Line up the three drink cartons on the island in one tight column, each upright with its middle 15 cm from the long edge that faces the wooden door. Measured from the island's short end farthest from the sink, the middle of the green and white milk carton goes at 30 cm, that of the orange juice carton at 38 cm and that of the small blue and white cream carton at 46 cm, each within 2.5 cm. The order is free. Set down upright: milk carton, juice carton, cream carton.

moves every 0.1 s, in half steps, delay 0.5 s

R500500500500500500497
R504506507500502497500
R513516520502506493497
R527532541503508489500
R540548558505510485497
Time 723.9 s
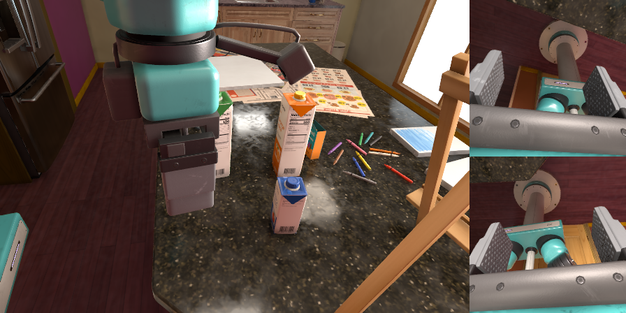C537 R486546304500600501532500405094 L449570425500600500533500406094

R547558571503512483500
R549564577505514482497
R552566580505514482500
R551564578505514482497
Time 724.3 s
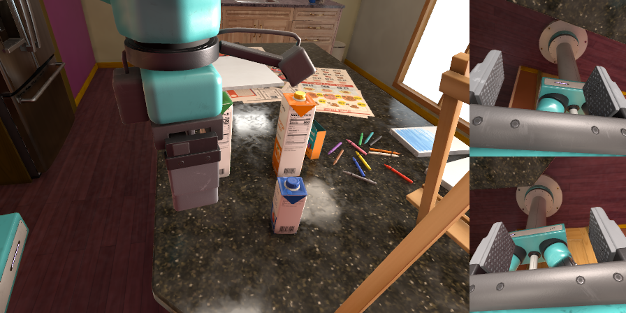C537 R489548307504600501529500404088 L449570425500600500533500406094

R551562578502514482500
R552562577502514482500
R552562577502512482500
R552562577502512482500
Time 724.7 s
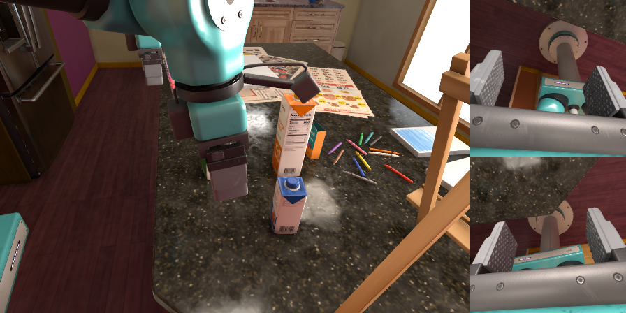C537 R499561323516599503520500402082 L449570425500600500533500406094

R549562577502512482500
R549562577501514480497
R542550562502512482497
R528534542501510486500
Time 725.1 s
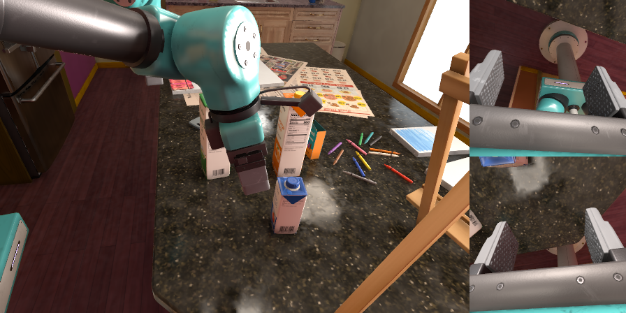C537 R510575340529596503510500400079 L449570425500600500533500406094

R516516520499506490500
R507508510500502494500
hold
hold
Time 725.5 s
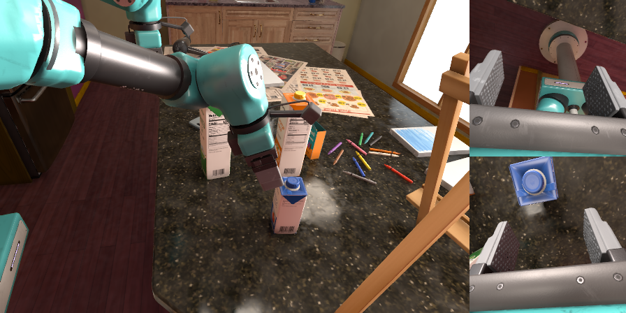C537 R521588356542591499500500400076 L449570425500600500533500406094

R501500499
R506504492500494500500
R512510483500488500497
R522526485500488500500
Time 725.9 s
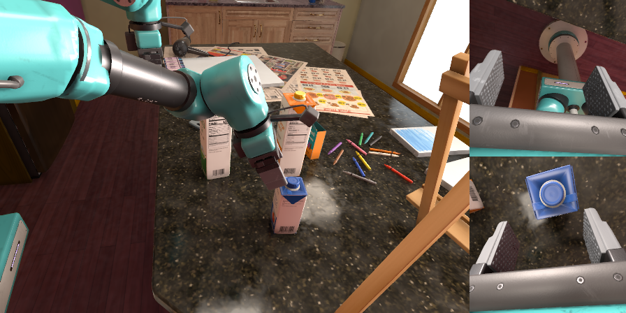C537 R524591361547588498496500400076 L449570425500600500533500406094

R529546493500492500497
R535560497
R535560500500500500497
R528548501
R517530501
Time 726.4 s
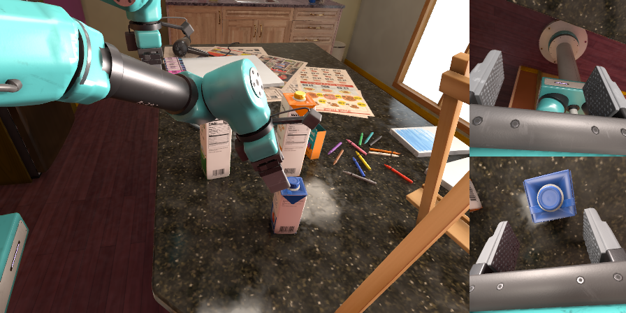C537 R525592359547588500500500400073 L449570425500600500533500406094

R507514499
hold
hold
R500498500500500500497
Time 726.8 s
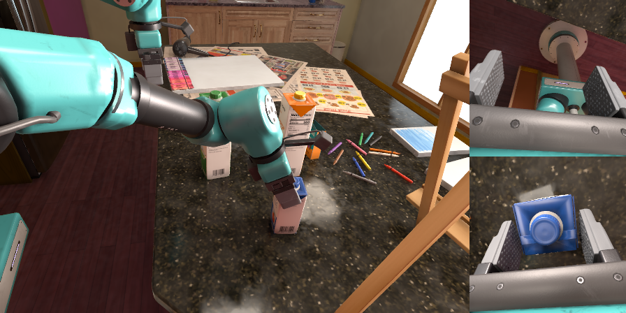C537 R532604358547588502504500400067 L449570425500600500533500406094

hold
R499500501500500500497
hold
R500500500500500500497
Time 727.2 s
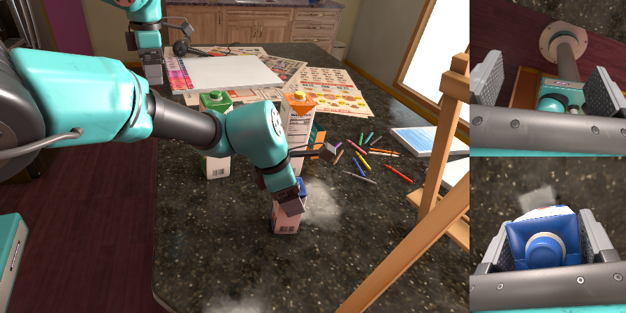C537 R534608358547588502504500400067 L449570425500600500533500406094

hold
R500500500500500500497
hold
R500500500500500500497
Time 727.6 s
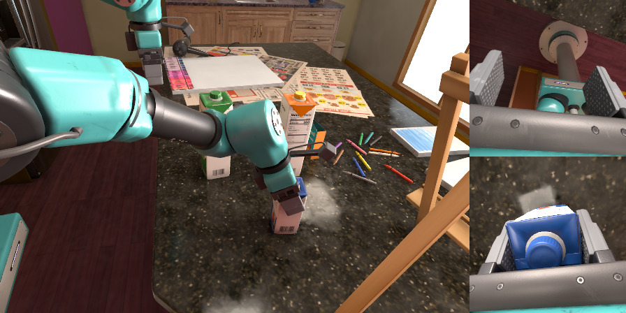C537 R534608358547588502504500400061 L449570425500600500533500406094

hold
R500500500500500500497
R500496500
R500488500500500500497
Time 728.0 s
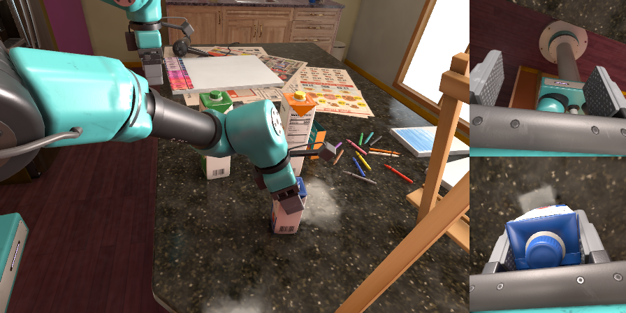C537 R534608358547588502504500400055 L449570425500600500533500406094

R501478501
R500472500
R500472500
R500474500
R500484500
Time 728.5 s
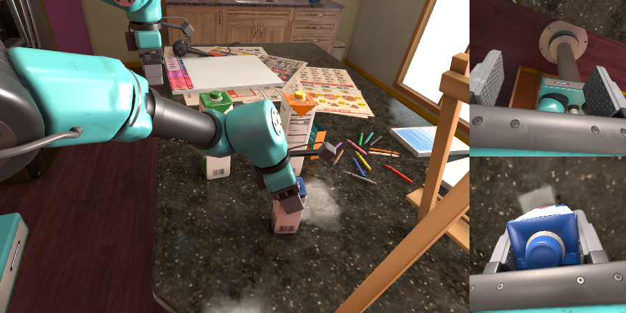C537 R534608358547588502504500400053 L449570425500600500533500406094

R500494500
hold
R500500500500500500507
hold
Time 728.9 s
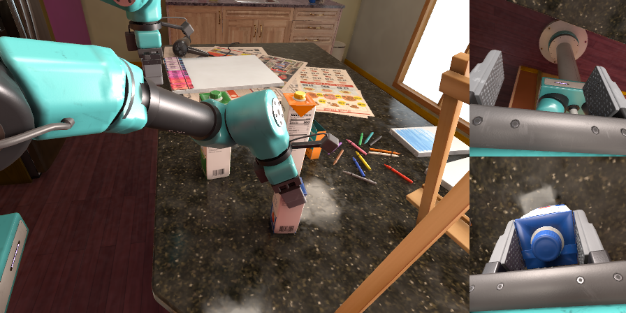C537 R534602358547588502504500400054 L449570425500600500533500406094

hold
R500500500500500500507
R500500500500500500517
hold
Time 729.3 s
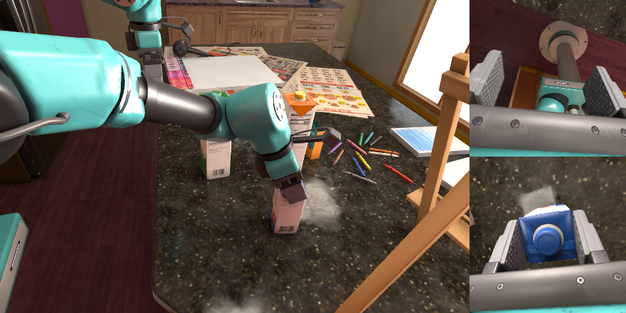C537 R534600358547588502504500400055 L449570425500600500533500406094

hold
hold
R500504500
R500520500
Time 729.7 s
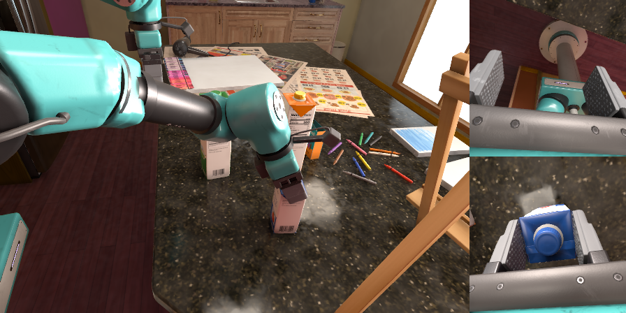C537 R534600358547588502504500400053 L449570425500600500533500406094

R500538500
R500538500
R500524500
R500512500
